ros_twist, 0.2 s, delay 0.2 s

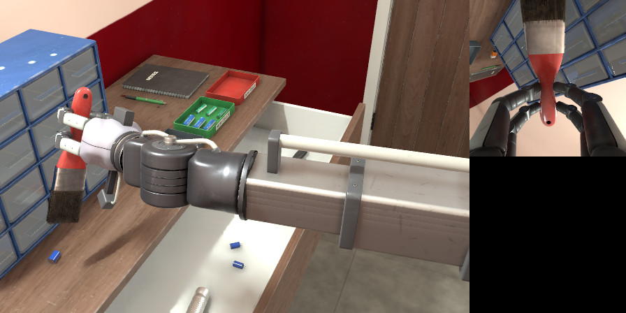R 678 639 250, 92 35 -17, -24 86 45, 15, tips 18 -16 146, 18 15 146, -18 20 146, -18 -19 146. Camera -52 653 665, 77 -29 -57, -36 -93 -1

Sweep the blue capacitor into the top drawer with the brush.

twist: {linear: {x: -0.077, y: 0.093, z: 0.187}, angular: {x: -0.29, y: -0.99, z: 0.28}}
gripper: {position: 0.001}
thumb: {thumb_x: 0.000, thumb_y: 0.000, thumb_z: 0.000}
index: {index_x: 0.000, index_y: 0.000, index_z: 0.000}
middle: {middle_x: 0.000, middle_y: 0.000, middle_z: 0.000}
ring: {ring_x: 0.000, ring_y: 0.000, ring_z: 0.000}
